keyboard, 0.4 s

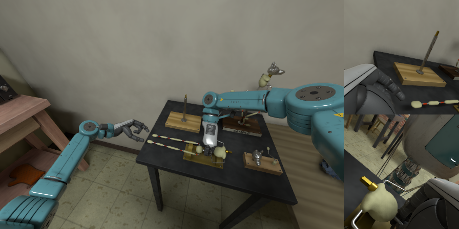R 156 482 321, 3 100 -5, -30 -4 -95, 0, tips 15 39 123, 21 50 126, 5 47 124. L -132 464 405, 84 50 -23, -26 0 -97, 28, tips 16 -17 125, 15 -76 125, 6 -43 74. Base. Head -6 40. Camera 1378, 0 64 77, 100 0 0

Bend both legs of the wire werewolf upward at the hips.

R> z16 thumb 0 -12 1 index 1 14 0 middle 1 13 1
